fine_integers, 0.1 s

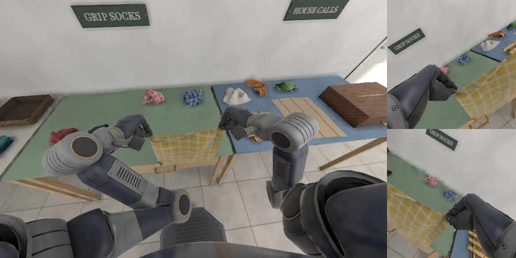R 400 -158 1110, 24 24 -94, 95 13 27, 0, tips 18 46 123, 22 54 127, 5 39 121, -12 47 121, -28 49 110. L 400 121 1110, 24 -24 -94, -95 13 -27, 0, tips 11 -46 123, 21 -49 125, 4 -53 127, -13 -47 122, -28 -49 109. Base. Camera 108 -10 1492, 61 -7 -79, -12 -99 0
40027,-15814,110968,19865,23431,5340,0,1849,4623,12323,2156,5441,12677,541,3926,12129,-1207,4696,12150,-2764,4924,10950,40029,12056,110991,-19817,23444,-5331,0,1064,-4596,12320,2075,-4852,12506,430,-5320,12704,-1275,-4693,12189,-2767,-4899,10897,0,0,0

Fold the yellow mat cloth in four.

39739,-15829,109211,19866,23440,5333,0,1946,7523,10681,1920,3107,11652,525,3849,12079,-1207,4699,12153,-2756,4921,10951,39741,12040,109252,-19817,23445,-5331,0,1882,-7520,10765,1902,-2992,11612,489,-4147,12070,-1275,-4687,12189,-2793,-4893,10873,24,-4,-1
